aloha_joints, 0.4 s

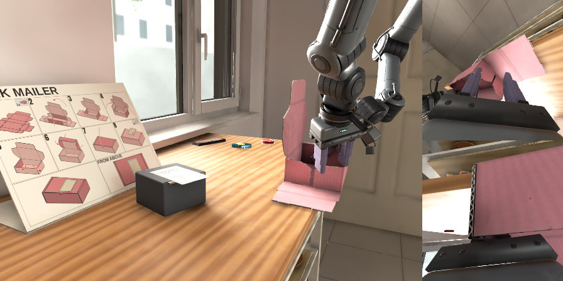R joints 31 28 -112 93 45 -62 64, 356 -92 772, 66 1 -75, -7 100 -5, 14. L joints 45 65 -104 116 -21 -19 70, 262 196 834, 10 -44 -89, 73 64 -23, 48. Torso joints 624. Base. Camera 135 974 1034, 49 -85 -20, -87 -50 0
[0.781, 1.130, -1.815, 2.030, -0.372, -0.332, 1.226, 0.52, 0.549, 0.494, -1.956, 1.617, 0.793, -1.074, 1.115, 0.15, 0.624, 0.000, 0.000, 0.000]

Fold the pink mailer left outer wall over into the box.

[0.633, 1.236, -1.813, 1.987, -0.085, -0.152, 1.275, 0.45, 0.551, 0.479, -1.973, 1.597, 0.816, -1.081, 1.103, 0.10, 0.624, 0.000, 0.000, 0.000]
